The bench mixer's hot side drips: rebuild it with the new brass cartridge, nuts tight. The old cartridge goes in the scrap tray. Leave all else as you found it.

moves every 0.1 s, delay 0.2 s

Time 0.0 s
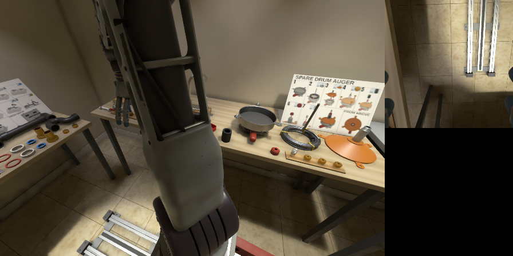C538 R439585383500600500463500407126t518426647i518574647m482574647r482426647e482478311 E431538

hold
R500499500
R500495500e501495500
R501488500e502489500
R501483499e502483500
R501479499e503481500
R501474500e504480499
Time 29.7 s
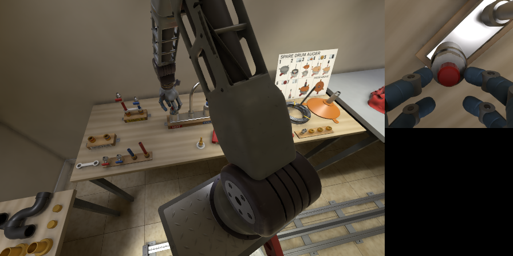C554 R472646390500600500576500435033t519476647i518524646m482523646r482476646e496505342 E472554

R500500500500501500500
hold
Rt500503499i500499500m500499500r500501500
Rt500506499i500495500m500495500r500504500
Rt500509499i500492500m500492500r500508500
R500500500500499500500t500510500i500489500m500490500r500510500
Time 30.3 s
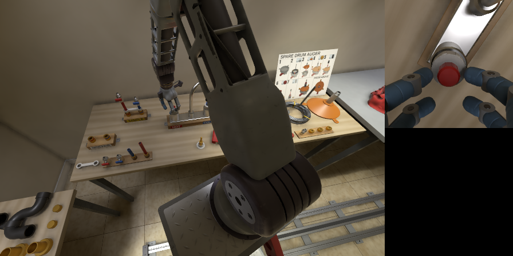C554 R472646390500600500567500426032t519476647i518524646m482523646r482476646e496505342 E472554

Rt500501499i500497499m500497499r500502499
R500500500500498500500t500505497i500491496m500492496r500507497
R501500499500496500500t500511495i500483492m500486493r500513494
R502500498500487500500t500513495i500480492m500484493r500516493
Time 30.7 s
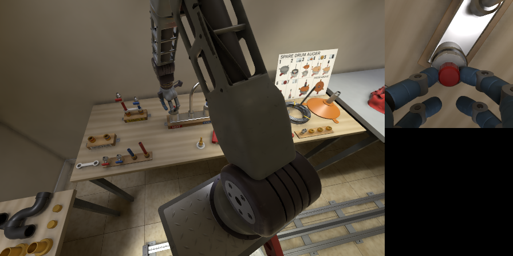C554 R472646390500600500568500427020t519482647i518519647m482515646r482484646e496505342 E472554

R503500498500476500500t500514495i500480492m500487495r500513495
R505500497500460500500t499515495i500480492
R508499497500448500500
R509499498500442500500
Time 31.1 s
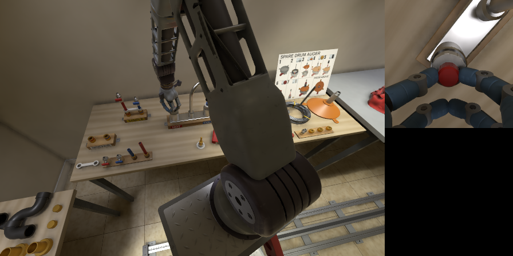C554 R473646390500600500581500441018t519483646i518517646m482505641r482493642e496505342 E472554

R509500500500441500500
R509500502500441500500
R509500504500441500500
R508500505500440500500
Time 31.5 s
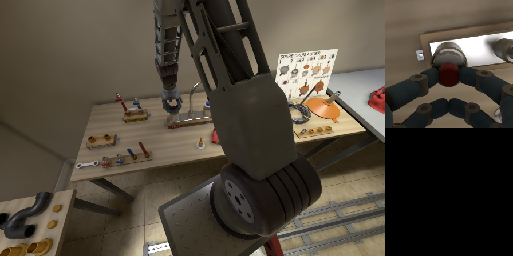C554 R476646389500600500596500527018t518483646i518517646m482505642r482493642e499503342 E472554

R506500507500440500500
R504500508500441500500
R503500509500441500500
R501500510500441499500
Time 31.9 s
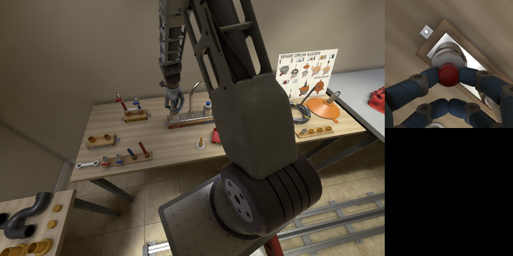C554 R479646391500600500551500586018t518483646i518517646m482505642r482493642e500504343 E472554

R499500510500440499500
R496500509500440500500
R495500508500441500500
R493500507500441500500
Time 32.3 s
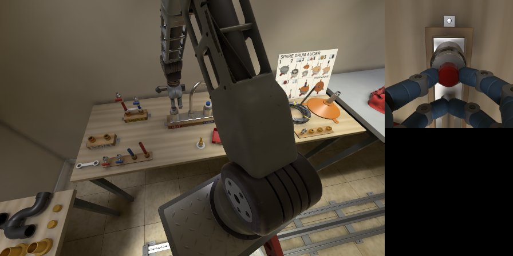C554 R480646395500600500469500595018t518483646i518517646m482505642r482493642e501505345 E472554

R492499505500441500500
R491499503500441500500
R491500502500441500500
R490500500500441500500
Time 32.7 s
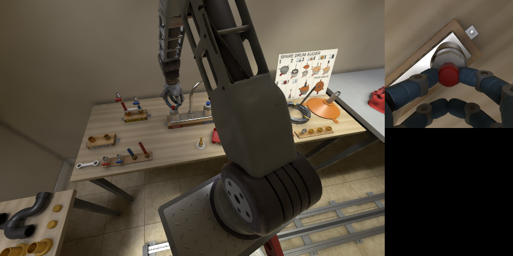C554 R477646397500600500408500538018t518483646i518517646m482505642r482493642e500507345 E472554

R491500497500440501500
R492500495500440500500
R493500494500442500500t500515493i499480492
R495500494499451500500i499480492
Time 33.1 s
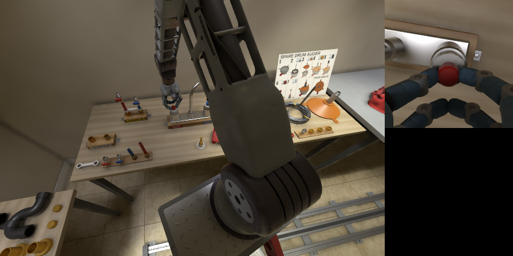C554 R473646397500600500411500455018t518483646i518517646m482505642r482493642e498507345 E472554

R497499495499462500500i499480492
R498500496500478500500i499480492
Ri498480492
R500499499500499500500i498480492
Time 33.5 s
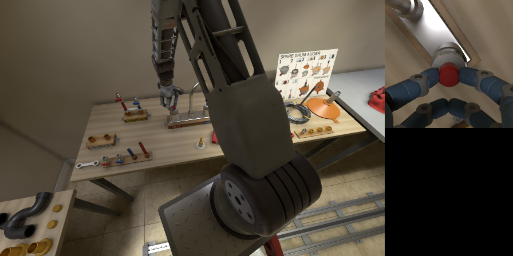C554 R471646395500600500463500407018t518484646i518518646m482505642r482493642e496507344 E472554

R500499500i498480492
Rt500511495i499485494m500494497r500506497
Rt500504498i500495498m500498499r500502499
R500500500500501500500t500499500i500501500m500501500r500499500
hold
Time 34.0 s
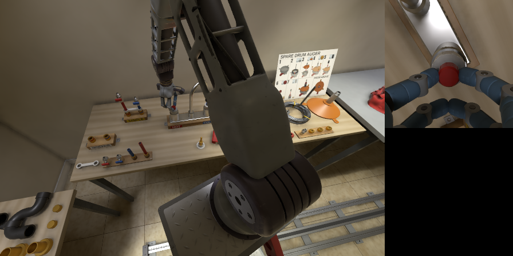C554 R471646395500600500469500405018t518483646i518517646m482505642r482493642e496507344 E472554

R500500500500501500500i500501500m500501500r500499500
R500500500500502500500t500499500m500501500r500499500
R500500500500504500500t500497500i500503500m500503500r500497500
R501500502500512500500t500494500i500505500m500510502r500491502
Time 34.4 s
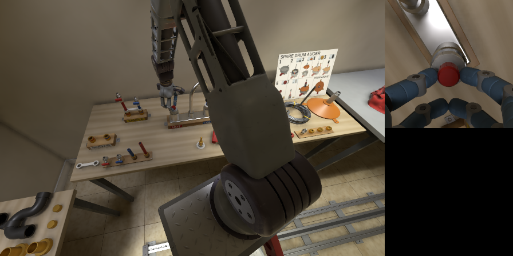C554 R471646395500600500468500405022t518481646i518519646m482506642r482491643e496507344 E472554

R502500503500524500500m500513503r500489503
R503500505500539500500t500497500i500502500m500513504r500489503
R505500506500550500500i500501500m500509503r500492502
R507500506500555500500
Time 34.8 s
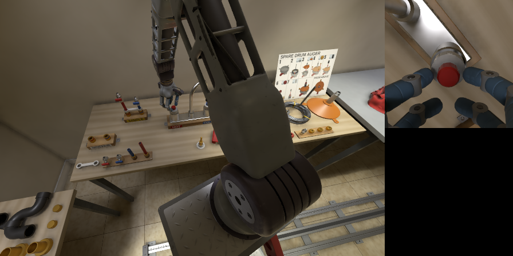C554 R472646396500600500445500416032t518476646i518524646m482516644r482483645e496507344 E472554

R508500504500557500500m500503501r500497501
R508500502500557500500
R509500500500557500500
R509500499500557500500
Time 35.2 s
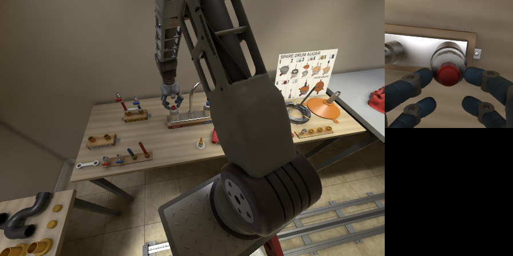C554 R475646398500600500400500491033t518475646i518524646m482523647r482477646e499507345 E472554

R508500497500557500500
R507500495500557500500
R507500494500557500500
R505500493500557499500
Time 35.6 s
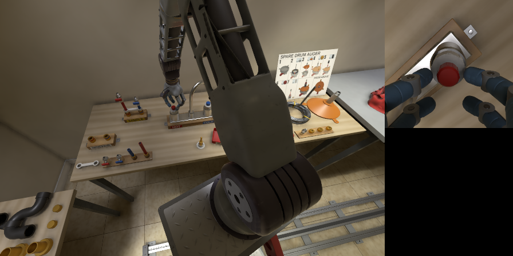C554 R478646397500600500420500560033t518475646i518524646m482523647r482476646e500507345 E472554

R503500492500557499500
R501500491500557500500
R500500491500557500500
R498500491500557500500
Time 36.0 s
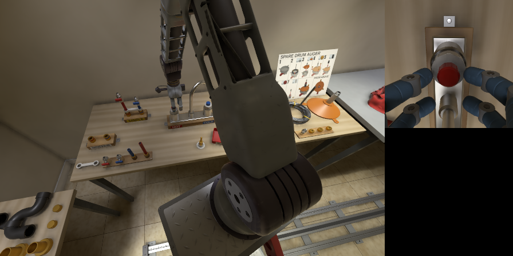C554 R480646394500600500490500599033t518475646i518524646m482523647r482476646e501505344 E472554

R496500492500556500500
R495500493501557500500
R493500494500557500500
R492500496500557500500
